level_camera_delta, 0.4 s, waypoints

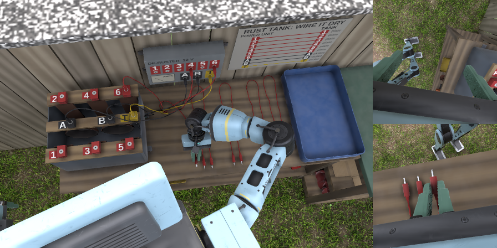R 48 1249 271, 1 86 -51, -99 -7 -15, 12. L -522 974 -2, 1 100 0, -9 0 100, 110. Base. Camera 2075, 1 95 32, 100 -1 0

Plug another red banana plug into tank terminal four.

R453380526528487545489 L500500500 B500500500
